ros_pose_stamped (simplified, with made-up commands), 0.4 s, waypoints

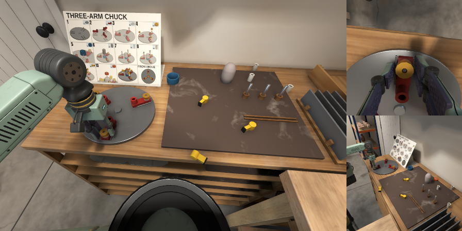R 524 214 910, 0 0 -100, 4 100 0, 36. Camera 232 -4 1337, 63 -4 -78, -6 -100 0
pose: {position: {x: 0.5238, y: 0.2145, z: 0.9097}, orientation: {x: 0.020, y: 1.000, z: -0.001, w: 0.002}}
gripper: {position: 0.0355}

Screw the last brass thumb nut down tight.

pose: {position: {x: 0.5238, y: 0.2140, z: 0.9095}, orientation: {x: -0.352, y: 0.936, z: 0.000, w: 0.002}}
